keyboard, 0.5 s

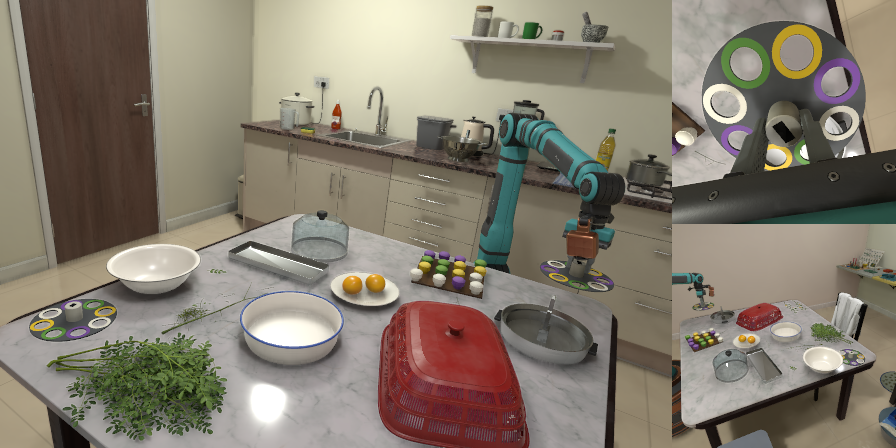R 719 474 1115, 0 100 0, 73 0 -68, 35. Base. Camera 654, 3 34 94, 100 -9 0

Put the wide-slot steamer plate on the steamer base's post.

> a73 r25 s72 e8 x7
